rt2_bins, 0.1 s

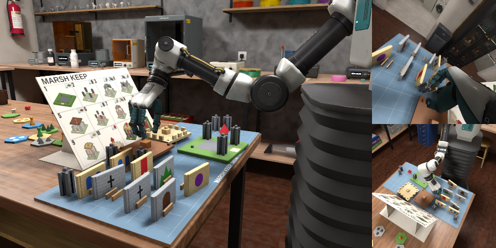R 560 -90 116, 0 0 -100, 36 93 0, 37, tips 15 21 124, 24 73 125, 6 73 125, -10 40 66, -21 39 60. Base. Camera 248 633 357, 26 -93 -27, -96 -27 0

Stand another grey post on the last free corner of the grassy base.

0 132 135 125 128 129 140 157 128 128 128 128 128 128 128 128 128 128 128 128 128 128 128 128 128 128
